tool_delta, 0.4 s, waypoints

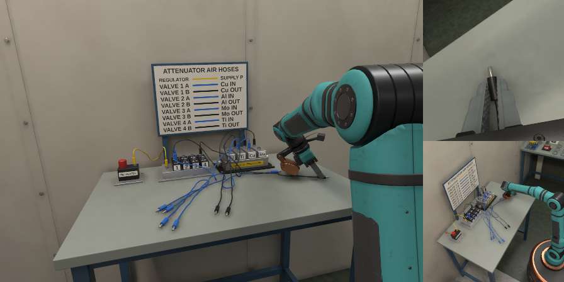R 409 363 877, 57 81 -10, -19 1 -98, 11. Camera 380, -1 24 97, 100 4 0

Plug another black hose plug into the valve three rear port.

R517500470500499500489
